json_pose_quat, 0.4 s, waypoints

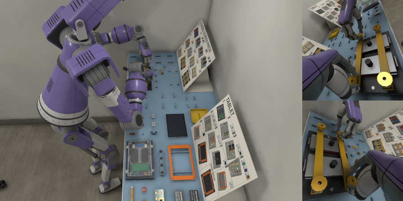R 391 -4 55, 0 0 -100, 90 45 0, 18, tips 12 34 123, 25 67 125, 5 67 126, -10 43 56. L 484 171 54, 0 -1 -100, 0 100 -1, 17, tips 17 -33 123, 25 -64 125, 6 -67 125, -10 -43 56. Base. Camera -151 -986 1112, 34 58 -74, 86 -51 0
{"right": {"position": [0.391, -0.004, 0.055], "rotation": [0.001, 0.526, 0.850, 0.001], "gripper": 0.018, "thumb": [0.012, 0.034, 0.123], "index": [0.025, 0.067, 0.125], "middle": [0.005, 0.067, 0.126], "ring": [-0.010, 0.043, 0.056]}, "left": {"position": [0.484, 0.171, 0.054], "rotation": [0.002, -0.001, -1.000, 0.003], "gripper": 0.017, "thumb": [0.017, -0.033, 0.123], "index": [0.025, -0.064, 0.125], "middle": [0.006, -0.067, 0.125], "ring": [-0.010, -0.043, 0.056]}, "base": [0.000, 0.000, 0.000]}

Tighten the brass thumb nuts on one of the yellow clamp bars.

{"right": {"position": [0.389, -0.002, 0.055], "rotation": [0.001, 0.640, 0.769, 0.003], "gripper": 0.003, "thumb": [0.021, 0.062, 0.109], "index": [0.021, 0.047, 0.119], "middle": [0.006, 0.048, 0.117], "ring": [-0.010, 0.042, 0.056]}, "left": {"position": [0.487, 0.173, 0.054], "rotation": [0.000, -0.145, -0.989, -0.001], "gripper": 0.002, "thumb": [0.014, -0.062, 0.109], "index": [0.022, -0.048, 0.119], "middle": [0.005, -0.048, 0.117], "ring": [-0.010, -0.042, 0.056]}, "base": [0.000, 0.000, 0.001]}
